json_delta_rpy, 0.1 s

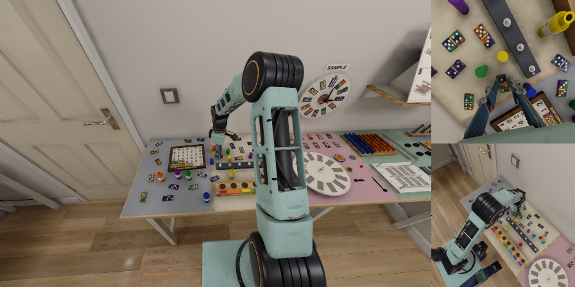R 541 84 873, -1 0 -100, -96 28 1, 32. Base. Head -3 45. Camera 1 131 1500, 71 -4 -71, -5 -100 0

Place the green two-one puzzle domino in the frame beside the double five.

{"arm": {"grip": 0.16}}
